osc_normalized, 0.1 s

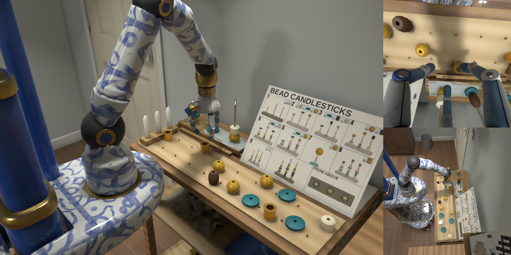R 456 17 127, 1 0 -100, 45 89 0, 56, tips 0 -36 147, 31 18 147, -31 18 147. Base. Camera -252 -702 688, 58 66 -47, 74 -67 -4

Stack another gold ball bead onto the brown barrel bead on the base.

[-0.037, -0.119, -0.066, -0.002, 0.001, -0.019, 0.22, 0.000, 0.000, 0.000, 0.000, 0.000, 0.000, 0.000, 0.000, 0.000, 0.000, 0.000, 0.000]
